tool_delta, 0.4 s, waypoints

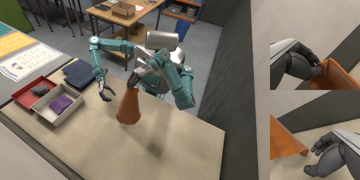R -111 756 520, 81 41 -41, -45 1 -89, 37, tips 15 21 124, 21 73 126, 4 74 125. L 18 498 410, -41 81 -41, 58 58 57, 1, tips 16 -43 122, 22 -59 126, 4 -58 126. Base. Camera 1684, 6 79 61, 100 -7 0

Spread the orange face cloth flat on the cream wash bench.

Rt500500500i500500500m500499500 L500500500500500500499t501482492i498516494m500508496 B500500500
